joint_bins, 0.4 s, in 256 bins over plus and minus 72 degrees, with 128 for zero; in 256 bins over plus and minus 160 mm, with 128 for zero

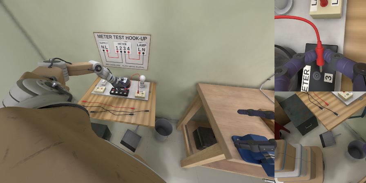R joints 119 47 -103 113 -38 36 -171, 355 -90 400, -6 73 -68, 98 -7 -16, 126, tips 0 -74 146, 0 74 147. L joints 35 76 -53 79 -41 8 124, 431 519 95, 50 -25 -83, -74 -63 -26, 5, tips 0 11 145, 0 -11 145. Torso joints 596. Base. Camera 76 56 648, 52 47 -71, 67 -75 0

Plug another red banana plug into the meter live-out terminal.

128 128 128 128 128 128 128 255 128 128 128 128 128 128 85 121 143 115 194 161 152 0 128 128 128 128 128 128 128 128 128 128
